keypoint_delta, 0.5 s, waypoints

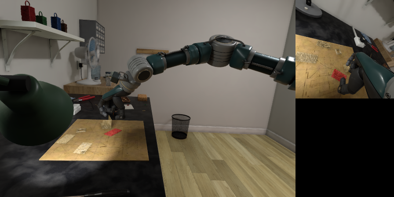R -124 224 626, -1 100 0, -87 0 49, 26, tips 16 19 106, 16 76 108, 6 44 74, -10 40 66, -21 39 60. Camera 288, 1 22 98, 100 -6 0

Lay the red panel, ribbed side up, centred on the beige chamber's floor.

R495569494504499499496499503t500500500i500500500m500500500l501500499
